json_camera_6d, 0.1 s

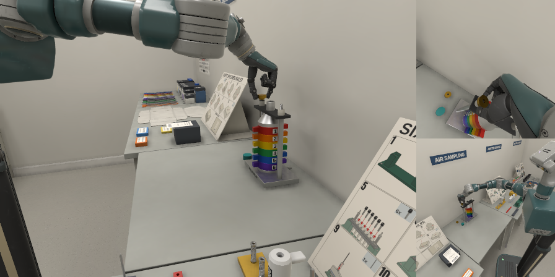R 173 -139 864, 5 95 31, 98 -11 16, 15, tips 16 25 125, 15 65 125, 6 45 69, -10 42 62, -22 41 56. Base. Camera 388, -5 -95 -31
{"arm": {"position": [0.173, -0.139, 0.864], "rotation": [-0.186, -0.293, 0.938, 0.981, -0.108, 0.161], "gripper": 0.015, "thumb": [0.016, 0.025, 0.125], "index": [0.015, 0.065, 0.125], "middle": [0.006, 0.045, 0.069], "ring": [-0.010, 0.042, 0.062], "little": [-0.022, 0.041, 0.056]}, "base": [0.000, 0.000, 0.000]}

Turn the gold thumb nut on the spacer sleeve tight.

{"arm": {"position": [0.172, -0.140, 0.864], "rotation": [-0.185, -0.293, 0.938, 0.981, -0.108, 0.160], "gripper": 0.019, "thumb": [0.017, 0.022, 0.124], "index": [0.016, 0.070, 0.125], "middle": [0.006, 0.045, 0.069], "ring": [-0.010, 0.042, 0.062], "little": [-0.022, 0.041, 0.056]}, "base": [0.000, 0.000, 0.000]}
